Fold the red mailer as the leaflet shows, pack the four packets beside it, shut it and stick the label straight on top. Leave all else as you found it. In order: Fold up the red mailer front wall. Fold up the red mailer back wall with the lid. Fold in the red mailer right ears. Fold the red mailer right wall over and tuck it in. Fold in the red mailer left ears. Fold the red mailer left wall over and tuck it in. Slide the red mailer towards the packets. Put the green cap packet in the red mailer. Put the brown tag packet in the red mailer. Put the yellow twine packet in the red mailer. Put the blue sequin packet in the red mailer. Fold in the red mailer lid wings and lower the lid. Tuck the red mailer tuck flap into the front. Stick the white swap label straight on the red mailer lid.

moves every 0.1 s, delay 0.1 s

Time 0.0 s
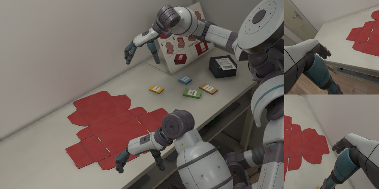C537 R498733628501600500400501504119t521486652i530630654m506630655e583734708 L495746471501600500600499496119t521513652i530370654m506370654e581753395

hold
R500498500 L500498500
R500493500e502489502 L500493500e501491499
R500486500e504480503 L500486500e503482498
R501478500e505472503 L501478500e504475498
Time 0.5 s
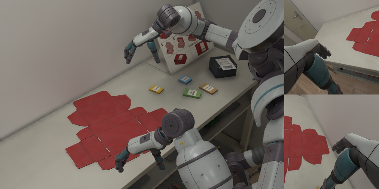C537 R497730628501600500400501504119t521486652i530630654m506630655e583730709 L495743471501600500600499496119t521513652i530370654m506370654e581750394

R501474500500500501500e504471502 L501475500e502473498
R500470500e501471501 L500471500500500501500e499472499
R500474500e500475500 L499473500e499475499
R500478500e501478500 L500477500e500478500
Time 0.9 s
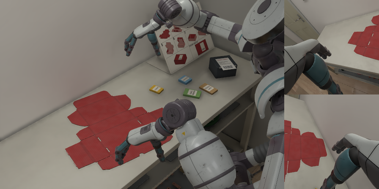C537 R498720628500600500400500504119t521486652i530630654m506630655e584721709 L495733471500600500600500496119t521513652i530370654m506370654e581742394

R500481500e502479500 L500481500e502480500
R500480500e502478500 L500480500e502479500
R500478500e502477500 L500478500e501478500
R500477500e501477500 L500478500e500478500
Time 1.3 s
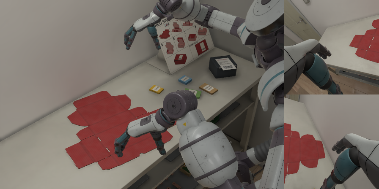C537 R498712628500600500400500504119t521486652i530630654m506630655e585712709 L495724471500600500600500496119t521513652i530370654m506370654e581733394

R500479500e501478500 L500479500e500479500
R500481500e502480500 L500480500e501480500
R500481500e502479500 L500480500e502480501
R500478500e502477500 L500479500e502478501
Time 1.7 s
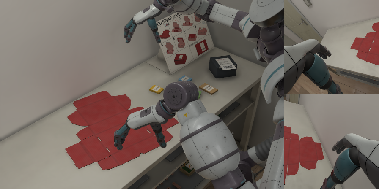C537 R498703628500600500400500504119t521486652i530630654m506630655e585703709 L495716471500600500600500496119t521513652i530370654m506370654e581724394

R500478500e502476500 L500478500e502477500
R500479500e503476500 L500479500e502477500
R500480500e503476500 L500480500e502477500
R499483500e504477500 L500483500e504478500
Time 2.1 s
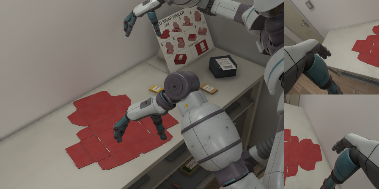C537 R498694628500600500400500504119t521486652i530630654m506630655e586694709 L495707471500600500600500496119t521513652i530370654m506370654e582715394

R499489500e506480500 L500489500500500499500e507481500
R500496500500500499500e505488501 Le505489500
R500501500 L500501500
hold
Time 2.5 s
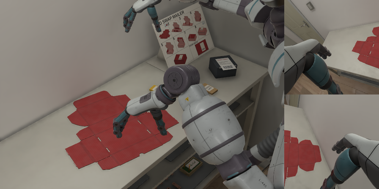C537 R498691628501600500400501504119t521486652i530630654m506630655e588686709 L495703471501600500600499496119t521513652i530370654m506370654e584707394

hold
hold
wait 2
B500502499
B499504497
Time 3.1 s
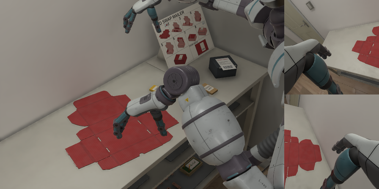C537 R498691628501600500400501504119t521486652i530630654m506630655e588686708 L495704471501600500600499496119t521513652i530370654m506370654e584708394

B498507494
B497510492
B497513490
B497516488
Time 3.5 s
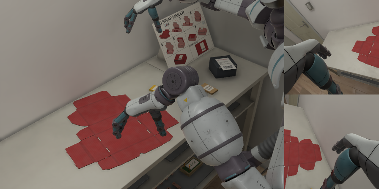C537 R499691628501600500400501505119t521486652i530630654m506630655e590686707 L494704471501600499600499494119t521513652i530370654m506370654e582708392

B496518486
B496521484
B495523482
B495525480
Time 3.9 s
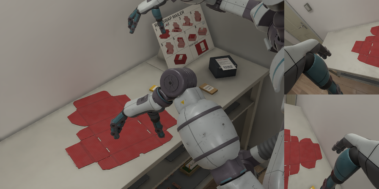C537 R503691626501600500400501509119t521486652i530630654m506630655e598686702 L493704470501600499600499490119t521513652i530370654m506370654e578708388

B494527479
B494530477
B493532476
B493534474
